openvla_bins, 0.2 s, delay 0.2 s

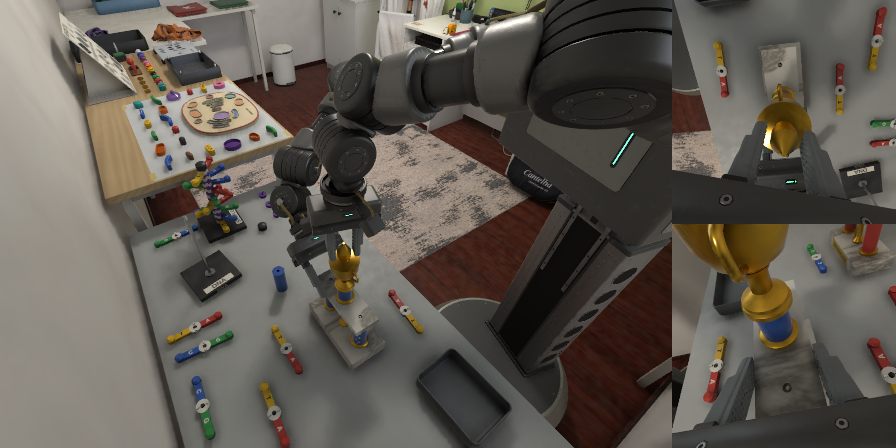R -1 131 724, 47 88 -10, -84 40 -38, 56. L 14 47 601, 2 72 69, -97 19 -16, 34. Camera 727, -3 -72 -69

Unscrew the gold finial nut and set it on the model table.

128 128 128 128 128 128 93 128 128 128 128 132 130 23
